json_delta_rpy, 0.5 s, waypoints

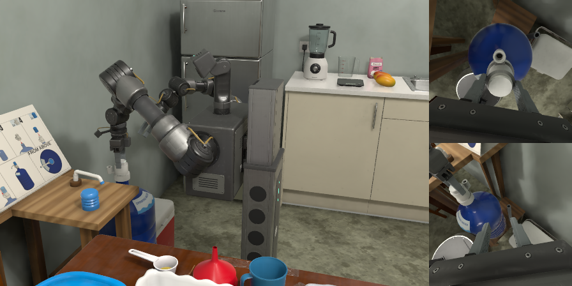R 506 -250 852, 40 58 -71, 83 -56 0, 41. L 493 -11 796, 0 0 -100, 22 -98 0, 55. Base. Camera -359 1429 1458, 28 -90 -33, -96 -29 1

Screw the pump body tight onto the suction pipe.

{"right": {"position": {"x": 0.1, "y": 0.1, "z": -0.1}, "rotation": {"roll": -0.1, "pitch": 0.1, "yaw": 0.0}}, "left": {"position": {"x": -0.2, "y": -0.4, "z": -0.4}, "rotation": {"roll": 0.4, "pitch": 0.1, "yaw": 13.7}, "grip": 0.61}}
